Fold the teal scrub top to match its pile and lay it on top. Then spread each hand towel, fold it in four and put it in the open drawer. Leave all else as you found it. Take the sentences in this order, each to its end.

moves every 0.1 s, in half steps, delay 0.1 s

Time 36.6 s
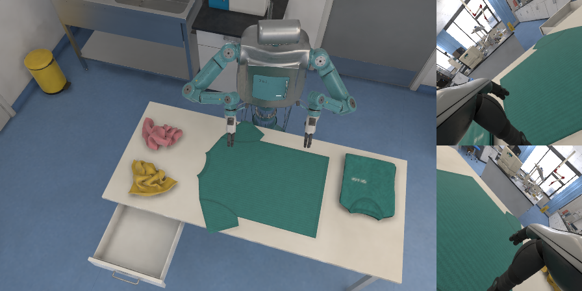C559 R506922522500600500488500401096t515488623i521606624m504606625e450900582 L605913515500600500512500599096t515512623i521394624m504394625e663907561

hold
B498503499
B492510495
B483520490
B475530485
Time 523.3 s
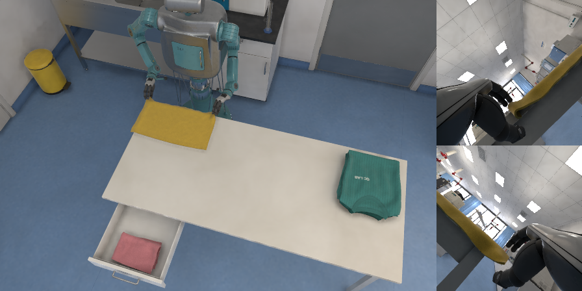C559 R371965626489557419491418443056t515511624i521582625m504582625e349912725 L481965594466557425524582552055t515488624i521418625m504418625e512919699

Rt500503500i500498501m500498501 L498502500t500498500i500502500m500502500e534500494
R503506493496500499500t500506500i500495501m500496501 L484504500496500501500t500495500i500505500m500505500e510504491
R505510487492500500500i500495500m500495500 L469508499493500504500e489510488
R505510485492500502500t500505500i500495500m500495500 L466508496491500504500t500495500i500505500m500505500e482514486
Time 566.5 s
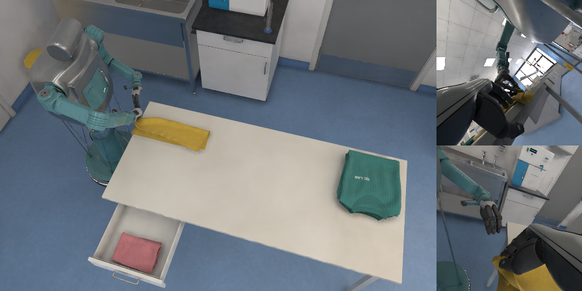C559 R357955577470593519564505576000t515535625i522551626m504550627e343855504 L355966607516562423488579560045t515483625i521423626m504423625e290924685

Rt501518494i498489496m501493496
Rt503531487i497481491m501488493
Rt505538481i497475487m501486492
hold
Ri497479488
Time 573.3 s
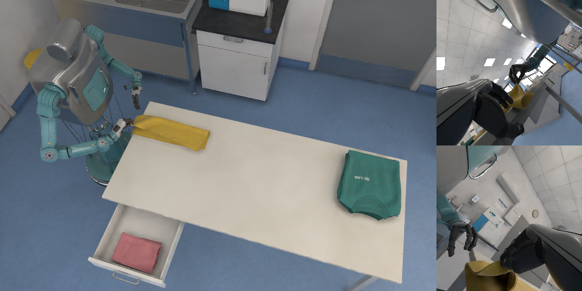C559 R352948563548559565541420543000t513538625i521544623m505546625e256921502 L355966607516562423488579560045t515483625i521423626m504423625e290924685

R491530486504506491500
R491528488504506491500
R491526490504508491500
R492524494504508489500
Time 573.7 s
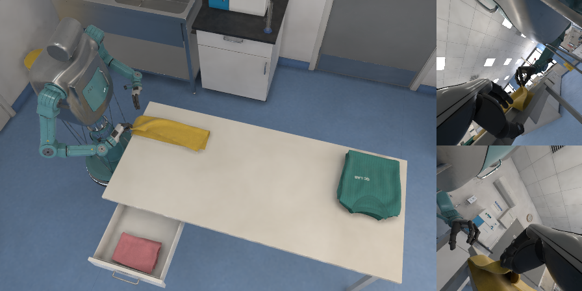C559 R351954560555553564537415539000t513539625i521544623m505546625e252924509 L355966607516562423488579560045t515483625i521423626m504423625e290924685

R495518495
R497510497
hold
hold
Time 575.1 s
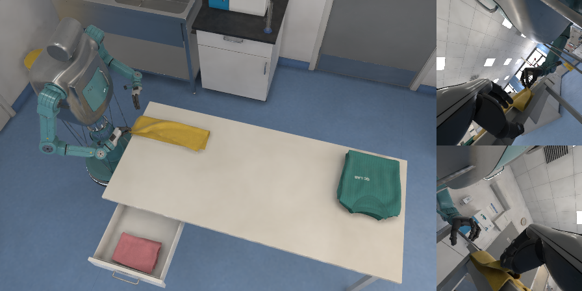C559 R348958558561547564532412534000t514538625i521544623m505546625e251925514 L355966607516562423488579560045t515483625i521423626m504423625e290924685

R488518493505500495500
R490514494505500495500
R493508497
hold
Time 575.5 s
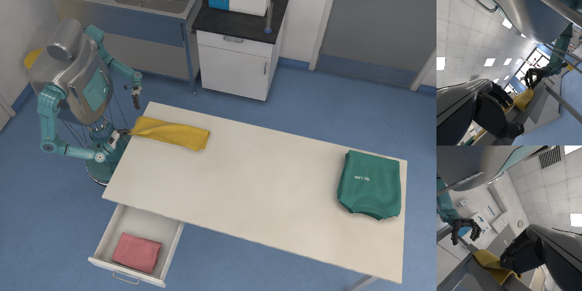C559 R346961557563542565529409530000t514538625i521544623m505546625e251926516 L355966607516562423488579560045t515483625i521423626m504423625e290924685

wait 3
Rt505532484i498485491m500492494
Rt503515493i500500499m499504498
Rt502494499i501518502m499517500
R502500500t501484500i501522502m498521501
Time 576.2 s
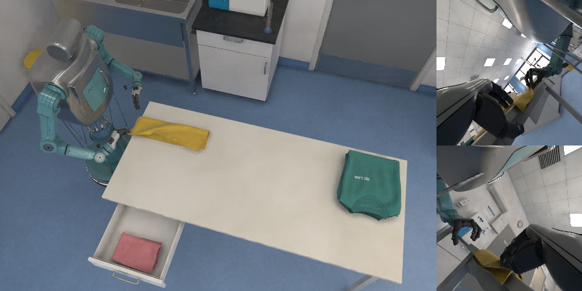C559 R345961557563542565529409530000t515540623i521549624m505554625e251926517 L355966607516562423488579560045t515483625i521423626m504423625e290924685

Rt501482501i499522501m499519500
Rt500488501m499509500
Rt500497500i499505500m500502500
Ri501500500
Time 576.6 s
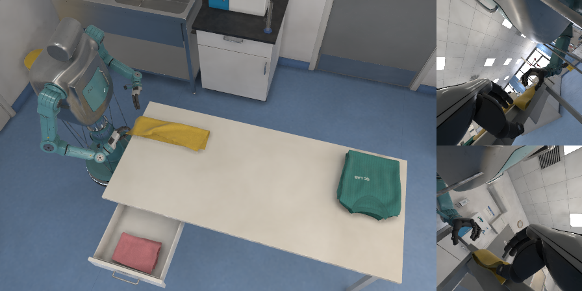C559 R346961557563542565529409530032t515524624i521570625m504570625e251926517 L355966607516562423488579560045t515483625i521423626m504423625e290924685

Ri501499500
R500498502
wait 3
R498502500
hold
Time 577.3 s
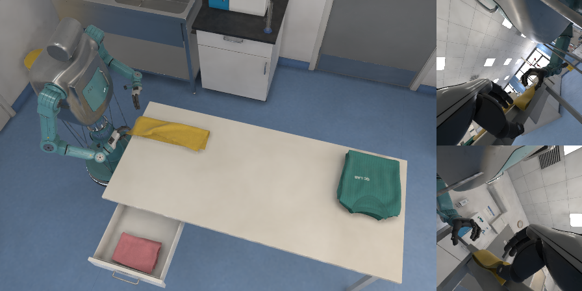C559 R346961557563542565529409530031t515524624i521570625m504570625e251926517 L355966607516562423488579560045t515483625i521423626m504423625e290924685

hold
R498502499
R497502497
R497502497
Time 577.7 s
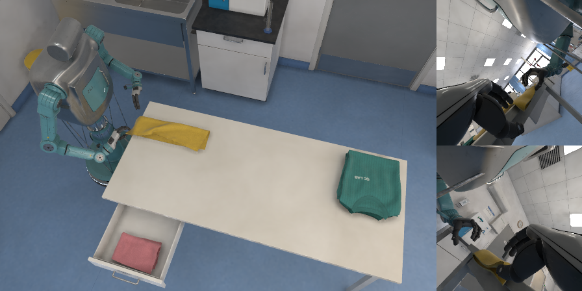C559 R345961557563542565529409530031t515524624i521570625m504570625e251926517 L355966607516562423488579560045t515483625i521423626m504423625e290924685

hold
hold
hold
R494504493
R491506486
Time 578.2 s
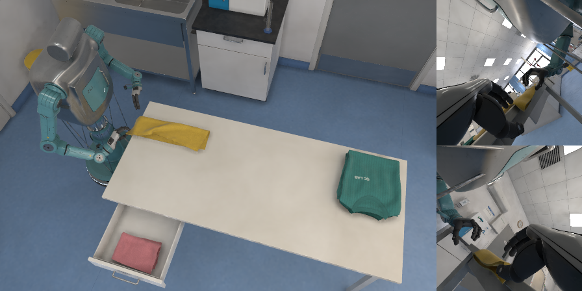C559 R345962556563542565529409530031t515524624i521570625m504570625e251926516 L355966607516562423488579560045t515483625i521423626m504423625e290924685

R490506482
R492504481
R494502481
R495500479
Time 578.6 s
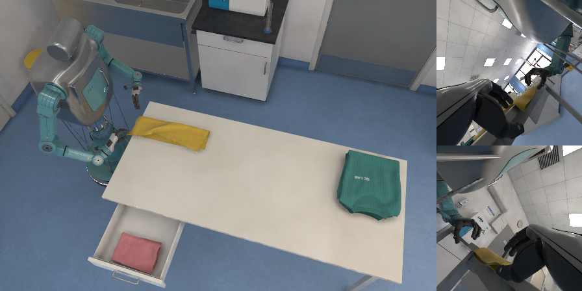C559 R343963553563542565529409530031t515524624i521570625m504570625e250926515 L355966607516562423488579560045t515483625i521423626m504423625e290924685

R496492474497502505500
R498484472492506508500
R498474472490506509500e467478481
R497466470492506508500
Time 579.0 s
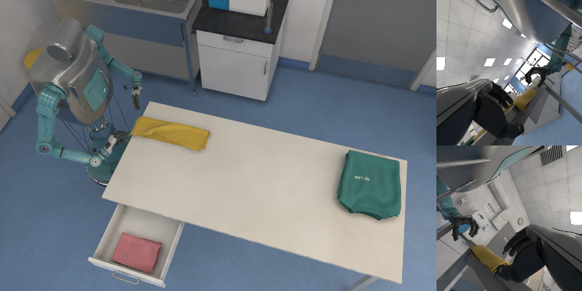C559 R342961547563547562533412533031t515524624i521570625m504570625e248923512 L355966607516562423488579560045t515483625i521423626m504423625e290924685

R500460471492506510500
R502458475492508510500
R507458478492514510500
R516460480492520510500
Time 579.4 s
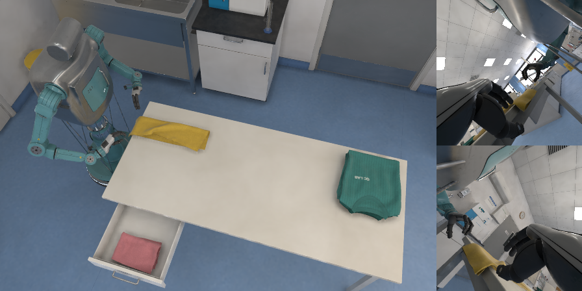C559 R342953541562555555542417536031t515524624i522570625m504570625e242918506 L355966607516561423488579560045t515483625i521423626m504423625e290924685

R526458480493524512500
R538456479493524512500
R546456479493524512500
R553460482491524512500
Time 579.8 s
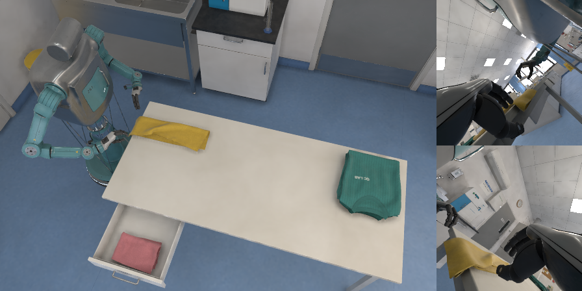C559 R350943536565565539556424532031t515524624i522570625m504570625e239911498 L355966607516561423488579560045t515483625i521423626m504423625e290924685

R556466483491524512500
R557472487493524512500
R559480488496524509500
R559486490498524509500
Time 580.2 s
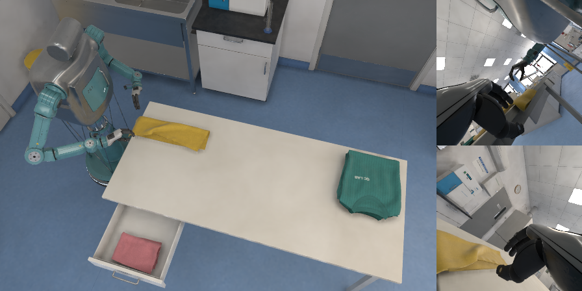C559 R362938532565572525568431525031t515524624i522570625m504570625e251905483 L355966607516562423488579560045t515483625i521423626m504423625e290924685

R561490490498522509500
R566492491496522509500
R568494492496522509500
R568494492498520509500
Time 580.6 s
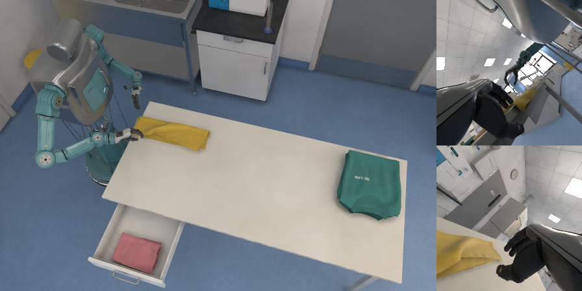C559 R376936530563577513575436515031t515524624i522570625m504570625e268905479 L355966607516562423488579560045t515483625i521423626m504423625e290924685

R566494493497520507500
R565496495497520507500
R563498496499518506500e562516519
R560502494501512504500
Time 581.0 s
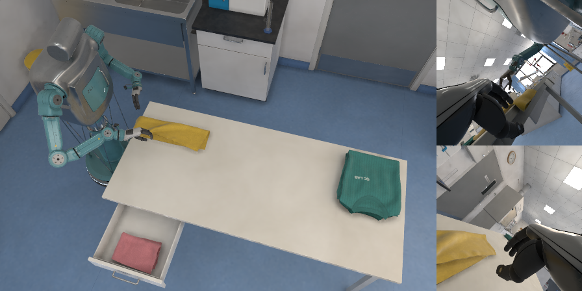C559 R388936528560580504580440506031t515524624i522570625m504570625e278909482 L355966607516562423488579560045t515483625i521423626m504423625e290924685

R556506495500510502500
R554508496499510502500
R555510498499510502500
R555512498500510502500
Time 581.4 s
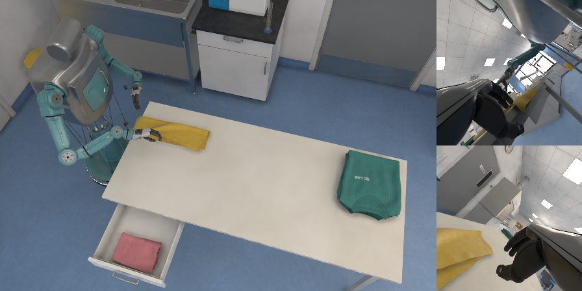C559 R400937527558581499581442500031t515524624i522570625m504570625e289911486 L355966607516562423488579560045t515483625i521423626m504423625e290924685

R551516500500510502500
R547516499500508502500
R529510500
R510504500500502500500
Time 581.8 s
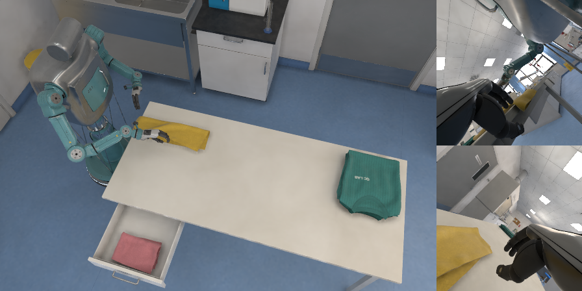C559 R410940527557582496582443494031t515524624i522570625m504570625e299914494 L355966607516562423488579560045t515483625i521423626m504423625e290924685

hold
hold
hold
L498500500
L494500501 B502500500
